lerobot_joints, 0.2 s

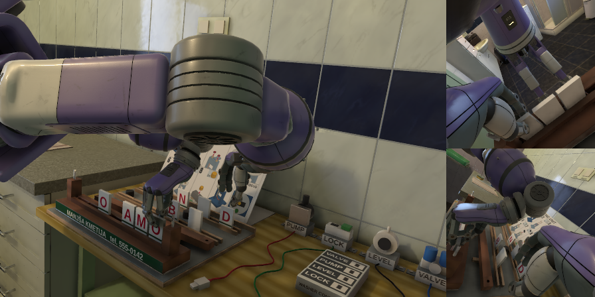R joints -27 109 39 95 157 -41 -77, 516 -283 189, 16 26 -95, 47 83 31, 35, tips 15 22 124, 24 72 125, 6 72 125, -10 40 66. L joints 108 -24 -93 28 116 -108 -129, 426 -151 105, -3 -2 -100, 100 -6 -3, 3, tips 15 -37 125, 24 -56 125, 7 -55 126, -10 -43 56. Torso joints 415. Base. Camera -95 -699 446, 79 58 -21, 61 -79 11
{"right_j1.pos": -27.3, "right_j2.pos": 108.7, "right_j3.pos": 38.6, "right_j4.pos": 94.9, "right_j5.pos": 156.8, "right_j6.pos": -41.5, "right_j7.pos": -77.5, "right_grip.pos": 37, "right_thumb_x.pos": 15.0, "right_thumb_y.pos": 21.7, "right_thumb_z.pos": 124.1, "right_index_x.pos": 23.8, "right_index_y.pos": 72.4, "right_index_z.pos": 125.5, "right_middle_x.pos": 5.9, "right_middle_y.pos": 71.8, "right_middle_z.pos": 125.3, "right_ring_x.pos": -10.4, "right_ring_y.pos": 40.2, "right_ring_z.pos": 66.1, "left_j1.pos": 108.4, "left_j2.pos": -24.1, "left_j3.pos": -93.0, "left_j4.pos": 27.8, "left_j5.pos": 115.8, "left_j6.pos": -107.8, "left_j7.pos": -128.6, "left_grip.pos": 3, "left_thumb_x.pos": 15.2, "left_thumb_y.pos": -37.4, "left_thumb_z.pos": 124.7, "left_index_x.pos": 23.6, "left_index_y.pos": -56.1, "left_index_z.pos": 125.5, "left_middle_x.pos": 6.8, "left_middle_y.pos": -54.9, "left_middle_z.pos": 126.4, "left_ring_x.pos": -10.0, "left_ring_y.pos": -43.1, "left_ring_z.pos": 56.0, "t1.pos": 415.3, "forward.pos": 0.0, "left.pos": 0.0, "turn_left.pos": 0.0}

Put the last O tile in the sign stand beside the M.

{"right_j1.pos": -27.3, "right_j2.pos": 108.7, "right_j3.pos": 38.6, "right_j4.pos": 94.9, "right_j5.pos": 156.8, "right_j6.pos": -41.5, "right_j7.pos": -77.5, "right_grip.pos": 37, "right_thumb_x.pos": 14.7, "right_thumb_y.pos": 21.4, "right_thumb_z.pos": 124.2, "right_index_x.pos": 23.8, "right_index_y.pos": 72.1, "right_index_z.pos": 125.5, "right_middle_x.pos": 5.9, "right_middle_y.pos": 72.0, "right_middle_z.pos": 125.4, "right_ring_x.pos": -10.4, "right_ring_y.pos": 40.3, "right_ring_z.pos": 66.1, "left_j1.pos": 108.3, "left_j2.pos": -24.1, "left_j3.pos": -93.0, "left_j4.pos": 27.6, "left_j5.pos": 115.7, "left_j6.pos": -107.7, "left_j7.pos": -128.7, "left_grip.pos": 2, "left_thumb_x.pos": 15.2, "left_thumb_y.pos": -36.4, "left_thumb_z.pos": 124.7, "left_index_x.pos": 23.6, "left_index_y.pos": -56.1, "left_index_z.pos": 125.5, "left_middle_x.pos": 6.8, "left_middle_y.pos": -54.9, "left_middle_z.pos": 126.4, "left_ring_x.pos": -9.9, "left_ring_y.pos": -42.7, "left_ring_z.pos": 56.0, "t1.pos": 415.3, "forward.pos": -0.2, "left.pos": 0.1, "turn_left.pos": 0.0}
